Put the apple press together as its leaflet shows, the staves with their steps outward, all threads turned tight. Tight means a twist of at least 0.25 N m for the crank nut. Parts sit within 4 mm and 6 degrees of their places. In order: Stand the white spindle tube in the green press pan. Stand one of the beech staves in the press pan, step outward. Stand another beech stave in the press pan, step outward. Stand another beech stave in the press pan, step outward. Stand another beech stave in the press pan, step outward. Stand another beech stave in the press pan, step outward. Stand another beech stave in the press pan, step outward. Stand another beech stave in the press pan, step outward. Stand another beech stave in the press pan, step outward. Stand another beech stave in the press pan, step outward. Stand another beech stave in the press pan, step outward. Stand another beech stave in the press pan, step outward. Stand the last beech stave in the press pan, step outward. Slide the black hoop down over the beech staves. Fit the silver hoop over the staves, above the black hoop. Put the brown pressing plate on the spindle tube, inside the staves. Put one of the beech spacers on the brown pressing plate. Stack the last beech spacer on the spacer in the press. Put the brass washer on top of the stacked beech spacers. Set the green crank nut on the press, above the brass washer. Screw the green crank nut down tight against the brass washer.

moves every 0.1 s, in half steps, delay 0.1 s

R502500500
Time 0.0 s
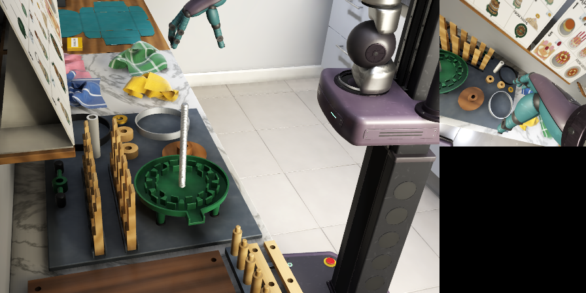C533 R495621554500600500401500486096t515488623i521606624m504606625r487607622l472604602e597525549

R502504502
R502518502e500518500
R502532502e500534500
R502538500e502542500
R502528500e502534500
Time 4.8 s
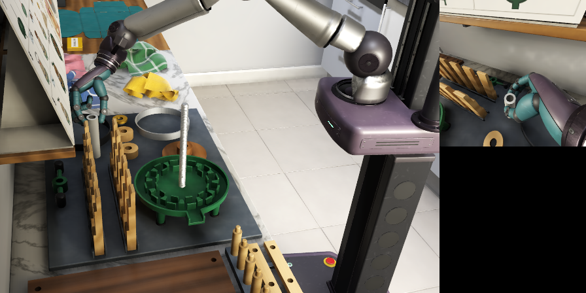C533 R432666531522582447407500462026t515526624i524565625m506568625r490540566l479539560e522583564

Rt500499500i500499500m500496500
Rm500496501
Rm500496500
Rm500495500
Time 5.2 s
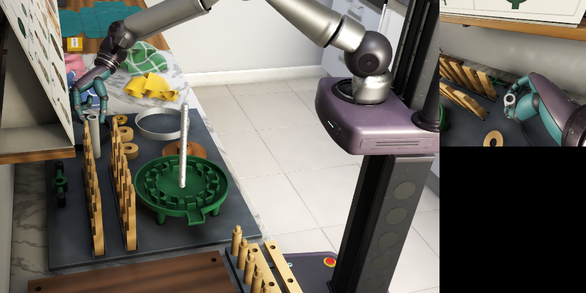C533 R432666531522582447407500462024t515525624i524564626m506563626r490540566l479539560e522583564

Rt500506499i500497499m500498499r500500499
Rt501514497i499493498m500496498r500500497l500500498
Rt501516496i499493498m500496497l501500497
Rt501516496i499492498m500494497r500500497
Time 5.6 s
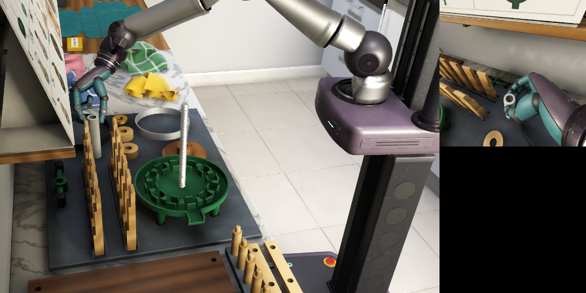C533 R432666531522582447407500462021t515526624i524562625m506562625r490540565l479539559e522583564

Rt501518495i498491497m500492496r500500497l501501497
R504496501t501519495i498490497m500491496
Rt502520494i498489497m499490496r500500497l500500498
Rr500500497l500500498
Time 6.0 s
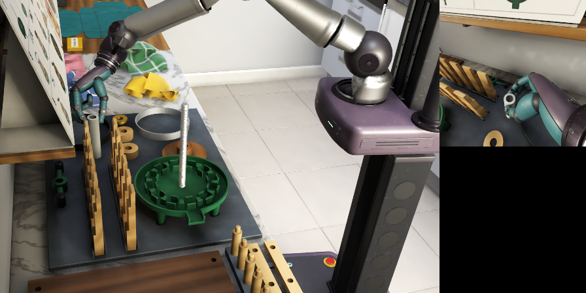C533 R432666531522582447407500462020t515527624i523562625m507562625r491540561l479540555e522583564

Rl500500498
Rr499501497l500501498
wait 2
Rl501498502
hold
Rl502498502
hold
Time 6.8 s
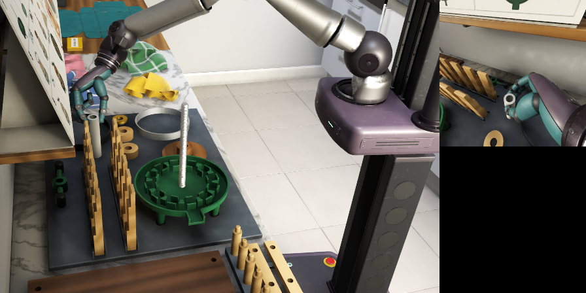C533 R432666531522582447407500462020t515527624i523562626m506562625r490541557l480538554e522582564

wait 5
Rt501508499i500496499m501497499r500499508l499501505
Rt501515496i499492497m500494497r500500505l499501503
Rt502522493i498489496m500491496r500501501l500501500
Rr500500497
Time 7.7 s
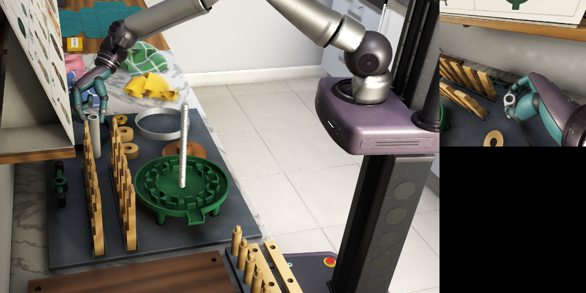C533 R432666531522582447407500462020t515527624i524562625m506562625r490540563l478539557e522582564

Rm500490496r500500497l501501498
Rr500501497l501501498
hold
Rt503521494r500501497l500500498
Rr500500498l501498500
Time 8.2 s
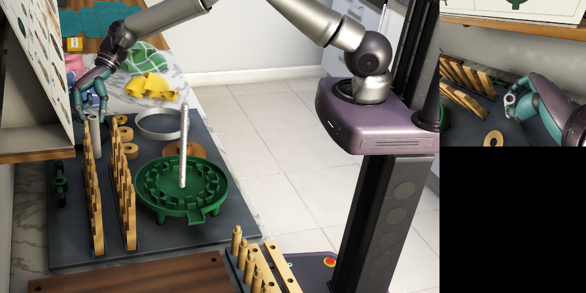C533 R432666531522582447407500462019t515528624i523562625m506562625r490542558l479540554e522582564

hold
hold
hold
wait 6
R502488500
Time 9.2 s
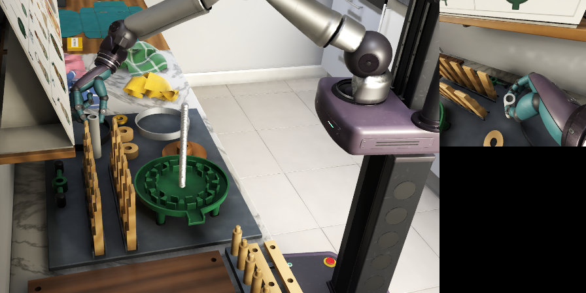C533 R432666531522582447407500462019t515528624i523562625m506562625r490541557l479538554e522582564

R502476500
R502458500
R508446499
R527432498
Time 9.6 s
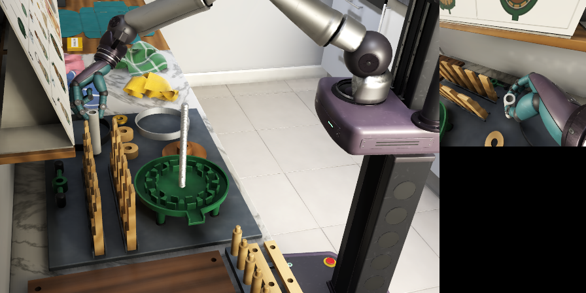C533 R432662531522582447407500462019t515528624i523562625m506562625r490541557l479538554e523581564

R552418494500498500500
R576404482500496500500
R592392469
R598388450500496500500
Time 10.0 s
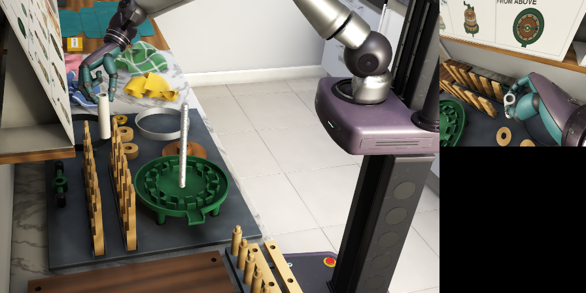C533 R441648529522582447408500461019t515528624i523562625m506562625r490541557l479538554e530568563

R598388433500494500500
R596392423
R597394419500494498500
R595394419
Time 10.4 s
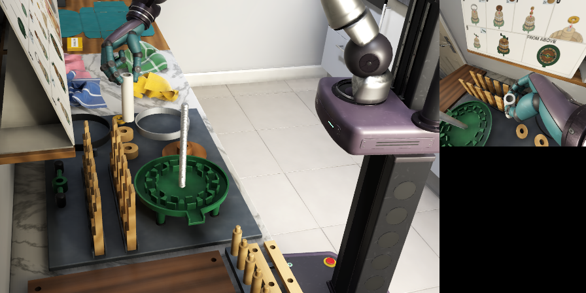C533 R457629518523582448409499459019t515528624i523562625m506562625r490541557l479538554e547551558

R595394419500494498500
R595394419
R594396421500494500500
R594406421
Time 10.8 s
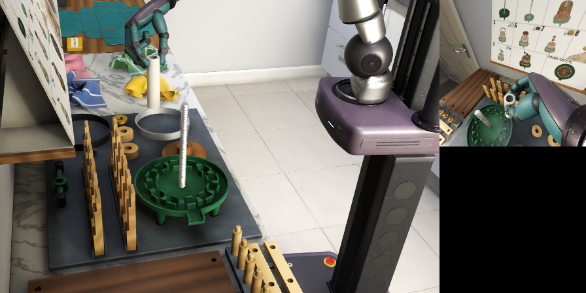C533 R476608502525582449410500457019t515528624i523562625m506562625r490541557l479538554e569538551

R590420424500496500500
R573450437498496500500
R554478456
R530496477
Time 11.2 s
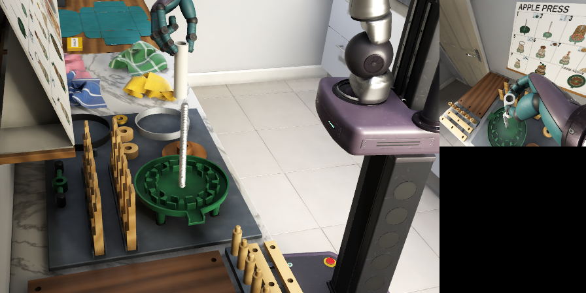C533 R489598491525582449411499455019t515528624i523562625m507562625r490541557l479538554e582534549

hold
hold
hold
hold
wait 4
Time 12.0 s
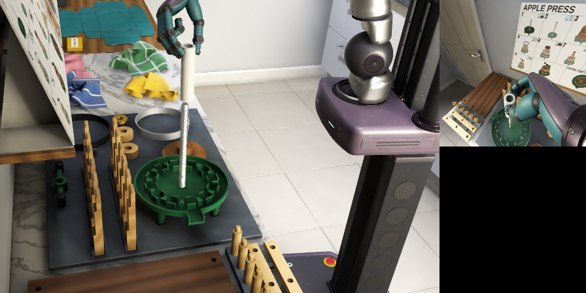C533 R490599489526582449411500454019t515528624i523562625m506562625r490541557l479538554e583534549

R502508502504500501500
R500516502506500503500
R500526502
R500532502
R502552502
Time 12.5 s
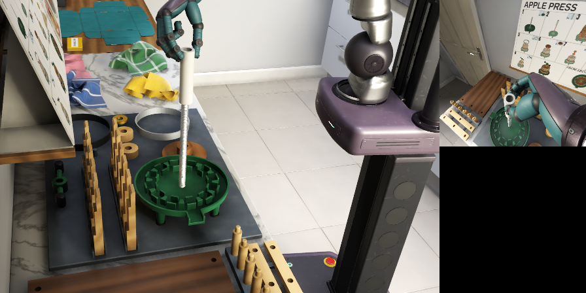C533 R490601489525583451411500454019t515528624i523562625m506562625r490541557l479538554e583534548

R501574504
R504598503
R502610502
R504618503e440518498
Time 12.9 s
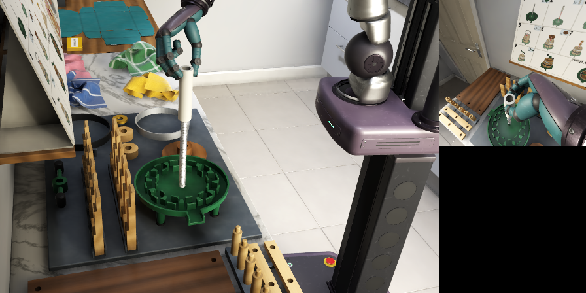C533 R490615489525583451411500454019t515528624i523562625m507562625r490541557l479538554e576535549

R504622503
R504624503
R504622503
R504612503
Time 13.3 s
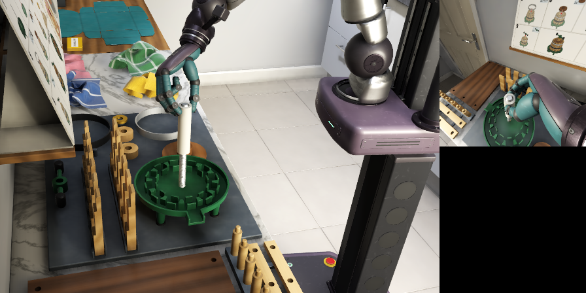C533 R490634489525583451411500454019t515528624i523562625m507562625r490541557l479538554e567538549

R502600502
R504574503
R502550502
R504524501
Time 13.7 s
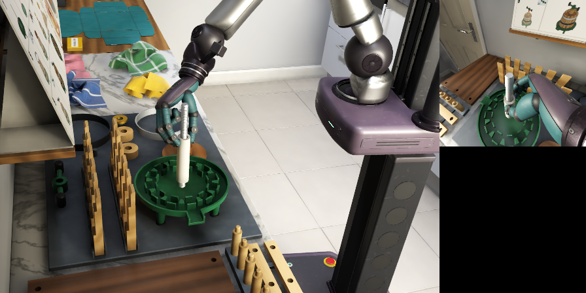C533 R490653489525583451411500454019t515528624i523562625m507562625r490541557l479538554e553546552

R502510502
hold
hold
R502502502500496500500t502516496i499492498m500492497l500500501
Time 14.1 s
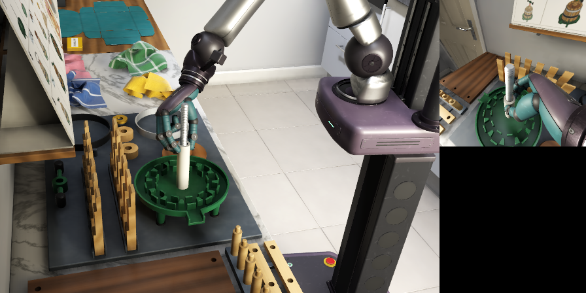C533 R490655489525583451411499454019t515528624i523562625m507562625r490541557l479538554e552546553

R502502502500492500500t500505499i500497499m500497499l500500501
Rt500499500i500501500m500501500l501500500
Rt499497500i500503500m500504500l501500500
R502496502t499495500i499505500m500506500
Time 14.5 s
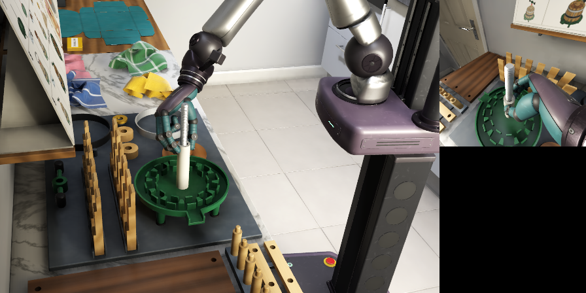C533 R490655490526583451412499452021t516526625i524563626m507562625r490541557l479538554e551547553

R499488506t499495500i499507500m500508500r500499502l500500502
R493470515t500498500i500505500m499505500r500499506
R490458525t500501500l500501504
R489452529
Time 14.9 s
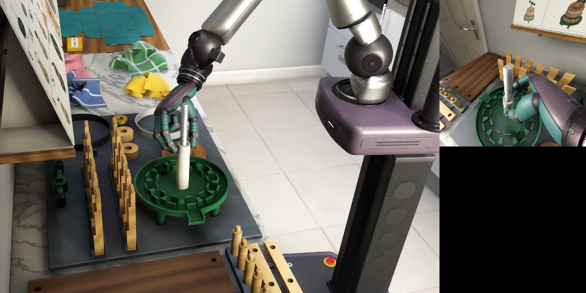C533 R489654490527583451413500451034t515522625i523570626m507570625r490540559l479538555e552546552

R484454526502500500500r500500502l500501503
R463462506511504506500r500500502l500500502
R439472478522510512500r500500502
R430488432536514516500r500500502
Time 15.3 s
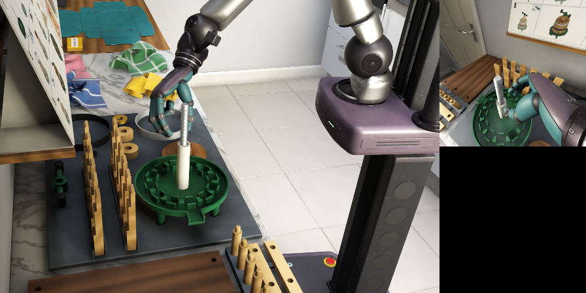C533 R486646494526584453412500452032t515523625i524571626m506570625r490540564l479539559e557543552

R439500390541518519500
R455508367543518519500e509516362
R468512363539518519500e520526347
R474516366537516518500e528540332
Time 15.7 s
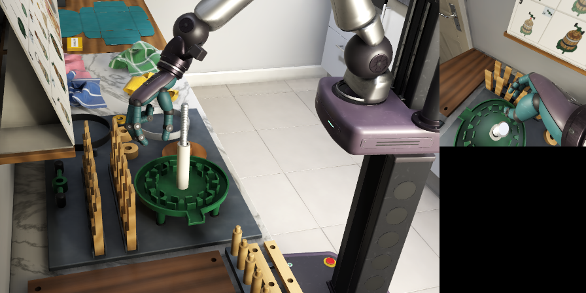C533 R474647477513596474408502461032t515523625i524571626m506570625r490540566l479539560e557546528

R476518366537516518500e541562314
R482516379534514516500e545572327
R488510405528512513500e541568367
R494504440519508509500e526548415
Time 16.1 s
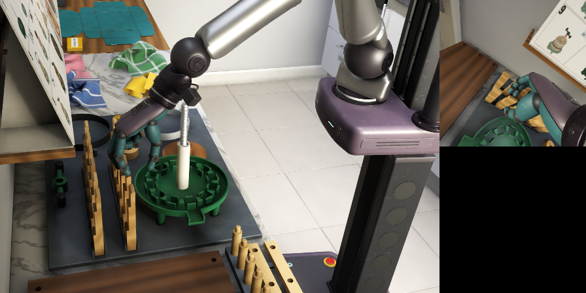C533 R469650458504600492405501469032t515523625i524571626m506570625r490540566l479539560e562553506

Re514528456
hold
R502500500
hold
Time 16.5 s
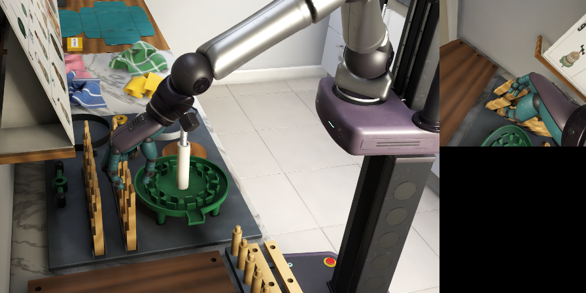C533 R468651451500600500404500472032t515523625i524571626m506570625r490540566l479539560e566559495

hold
R502516502t500506500i500494500m500495500
R500532502500498500500
R500546500t500505500i500494500m500495500
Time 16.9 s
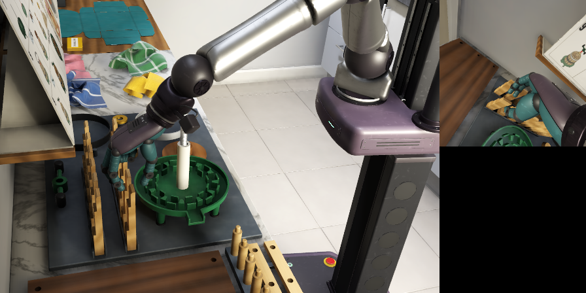C533 R468652450500600500404500472027t515526625i524568626m506568626r490540566l479539560e566560495

R500546500500496500500t500505500i500494500m500495500
R502532500t500504500i500494500m500495500
Rt500505500i500494500m500495500
R502504502t500505500i500494500m500494500
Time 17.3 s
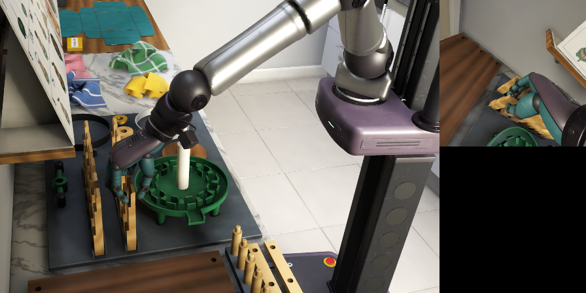C533 R468659450500600500404500471014t515532625i524560626m506562626r490540566l479539560e563563494

Rt500505500i500494500m500495500
Rt500505500i500493500m500494500
Rt500502499i500497499m500499499
Rt501512496i498493497m500495497r500500499l500500499
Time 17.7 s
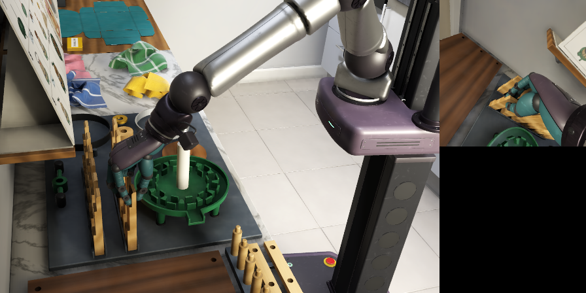C533 R468660450500600500404500470006t515535625i525555627m506556626r490540566l479539560e563563494

Rt502523491i497489495m500491495r500500497l501500497
Rt504531486i497487493m499488494
Rt504531486m499490495r500500497l501501497
Rt504532486i496485493m499488495r500500497l501500497
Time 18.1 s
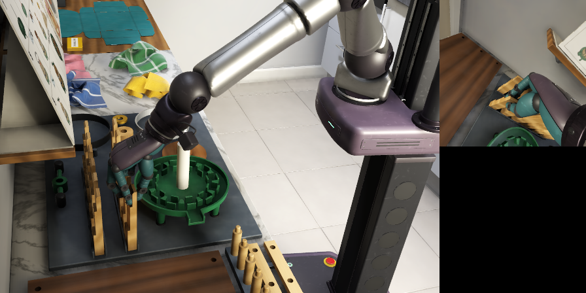C533 R468660450500600500404500470003t515536624i525553626m506555625r490540563l479539557e563563494

Rm499487494l500500498
Rt504530487l501499499
Ri496483493
hold
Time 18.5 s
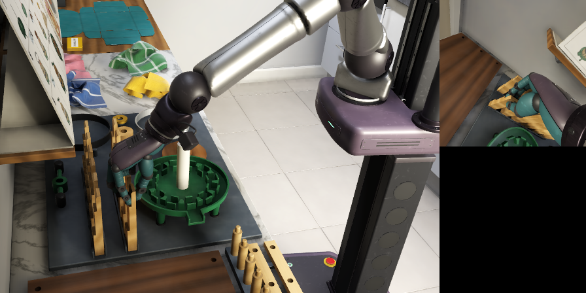C533 R468660450500600500404500470003t515537624i524555626m505555625r491540560l480539555e563563494

hold
Ri494487494
hold
hold
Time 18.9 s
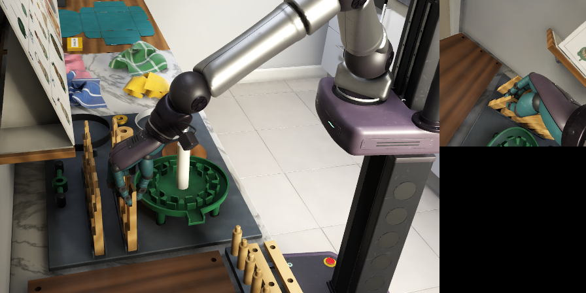C533 R468660450500600500404500470003t515536625i525554626m504555625r491540560l480539555e563563494

hold
hold
hold
R502486502
R502472502
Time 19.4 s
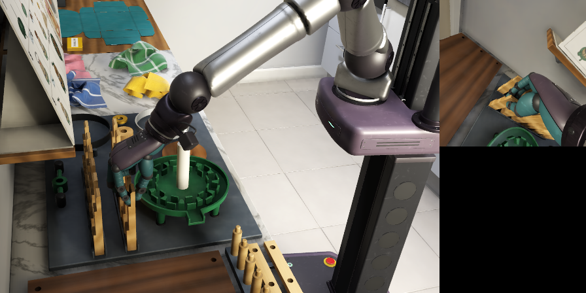C533 R468660450500600500404500470003t515537624i523556626m504555625r491540560l480539555e563563494

R502454502
R503444505500498500500
R512440512505486497500
R525444522512472492500
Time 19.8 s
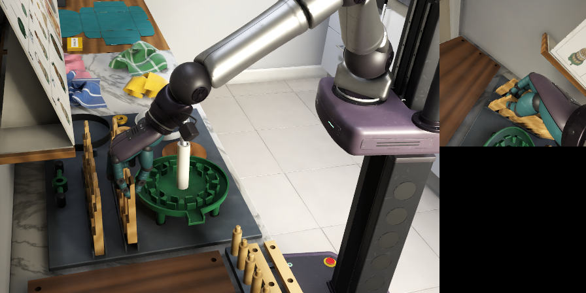C533 R468654450500600500405500470003t515537624i523556627m504555625r491540560l480539555e564560495

R534446540518456489500
R542450554522444488500
R540458564524442488500
R536470565524446490500
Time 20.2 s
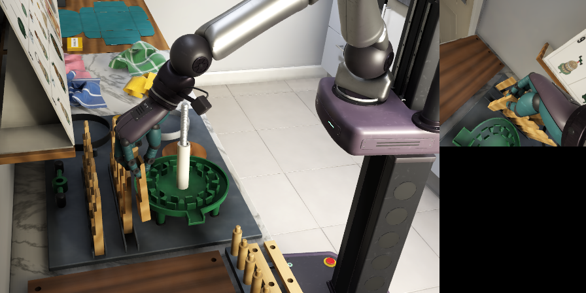C533 R473645456504599510414509450003t515537624i523556627m504555625r491540560l480539555e563553506

R527482555517458493500
R518490539511470496500
R510494524507484497500
hold
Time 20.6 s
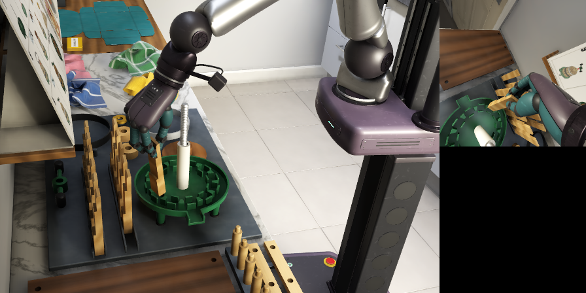C533 R478641466504597523431519430003t515537624i523556627m504555625r491540560l480539555e562548516

R503498505
hold
hold
R504508503502494502500
R503516505502488502500
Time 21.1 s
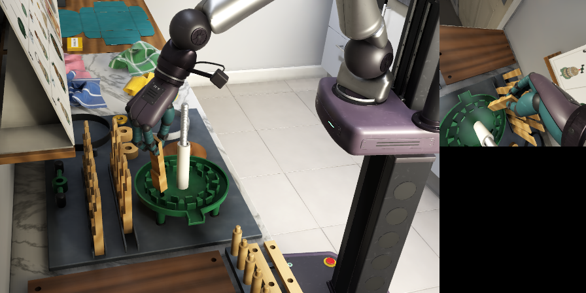C533 R478641467504597524433521429003t515537624i523556627m504555625r491540560l480539555e562547517

R503520505502490502500
R501516504
R504512503
R504508503
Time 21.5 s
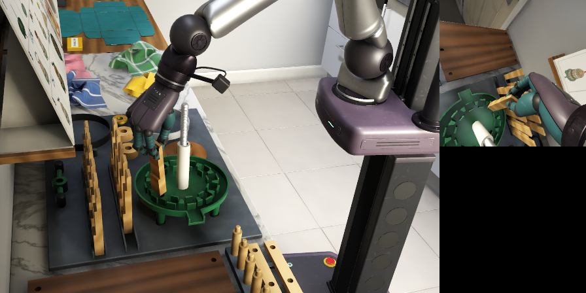C533 R478644467502597526437521426003t515537624i523556627m504555625r491540560l480539555e561548517

R502504500498500502500
R504500503493500503500
R505498519481500503500
R508498538469500505500
